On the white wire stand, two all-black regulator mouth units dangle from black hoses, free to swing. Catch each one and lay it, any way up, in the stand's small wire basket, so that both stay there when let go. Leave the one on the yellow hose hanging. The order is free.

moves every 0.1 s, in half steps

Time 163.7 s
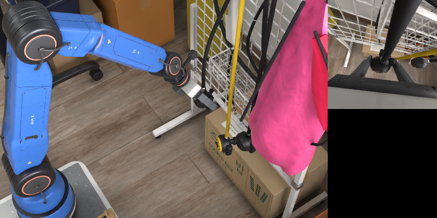C556 R523892524550586509552479417076

R489452487490500485500
R489434487491500487500
R491414487
R495400485497502499500
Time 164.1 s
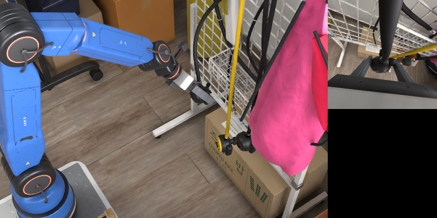C556 R521880521557582504550469419077

R498394487500502504500
R502392490503502505500
R506392490506502508500
R513396494511502513500
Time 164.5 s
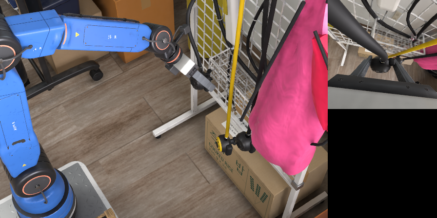C556 R522857519554584504550472418076

R534410505517502516500
R555430517522500518500
R572464527522498518500
R573492530521500514500
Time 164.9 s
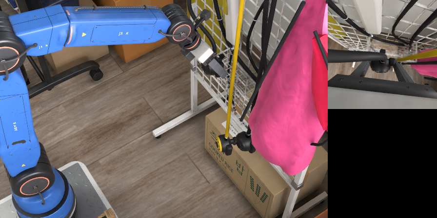C556 R532844522543589516552490415076

R559502524516500510500
R539500516512500505500
R519496506507500501500
hold
